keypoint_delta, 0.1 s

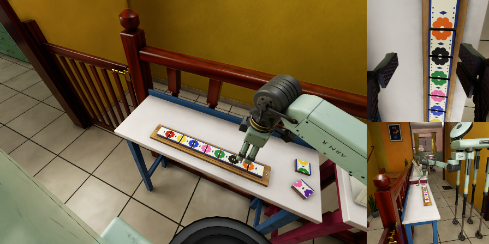R 211 466 310, 8 99 15, -43 16 -89, 79. Base. Camera 574, 0 74 67, 100 0 0

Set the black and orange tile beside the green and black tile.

R499467498513478525516505531
